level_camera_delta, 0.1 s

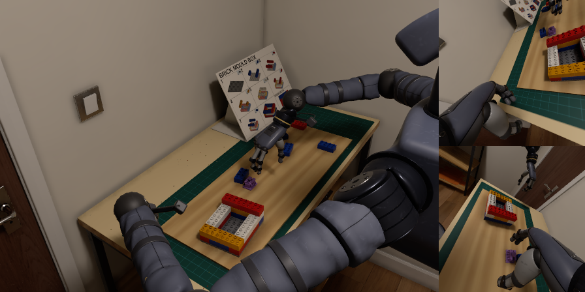R 133 747 1019, 0 100 -1, -85 0 -53, 80, tips 15 -1 124, 23 94 125, 6 94 125, -10 40 65, -21 39 59. L -206 747 715, 0 100 0, 12 0 -99, 42, tips 15 -18 124, 23 -75 125, 7 -75 125, -10 -40 66, -21 -39 60. Camera 852, -2 55 84, 100 4 0

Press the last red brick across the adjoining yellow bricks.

R529499570500525500499t500499500i500500500m500499501r500500500l501500501 L500500500500500500499t500500500i500500500m500499499r500500499l500500500
